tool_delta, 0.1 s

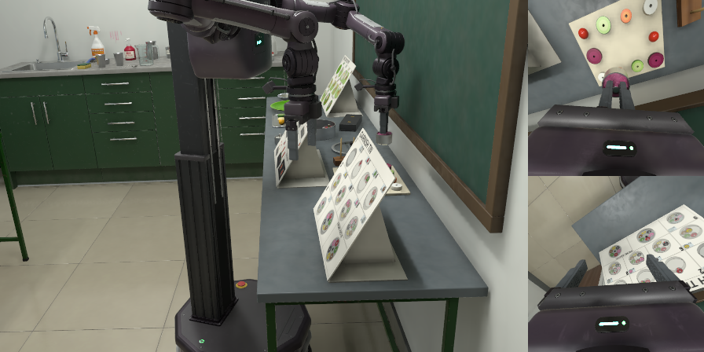R 79 381 1193, 1 100 -1, 43 0 90, 110. L 384 481 1673, 1 100 0, 41 0 91, 12. Base. Camera 684, -2 35 94, 100 4 0

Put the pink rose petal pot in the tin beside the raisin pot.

R500505498501500500500 L500504501501500500495 B494540555
